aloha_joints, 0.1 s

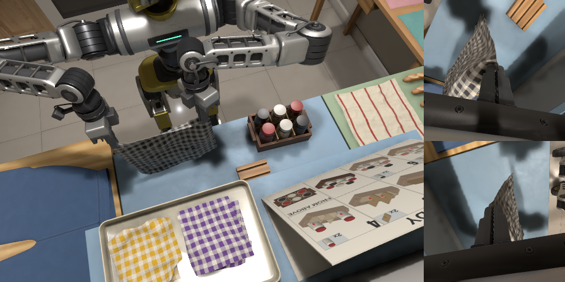R joints 144 62 -121 133 -75 81 -25, 347 -226 1154, 26 0 -97, -97 0 -26, 2. L joints 107 22 -81 119 96 -98 -147, 347 32 1156, 26 0 -97, 87 43 23, 2. Torso joints 483. Base. Camera 713 -22 1849, -38 7 -92, 28 96 -4
[1.862, 0.391, -1.407, 2.078, 1.680, -1.709, -2.573, 0.02, 2.506, 1.085, -2.111, 2.323, -1.303, 1.421, -0.438, 0.02, 0.483, 0.000, 0.000, 0.000]

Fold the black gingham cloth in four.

[1.847, 0.392, -1.418, 2.104, 1.663, -1.700, -2.552, 0.02, 2.497, 1.106, -2.121, 2.355, -1.329, 1.414, -0.421, 0.00, 0.483, 0.000, 0.000, 0.000]
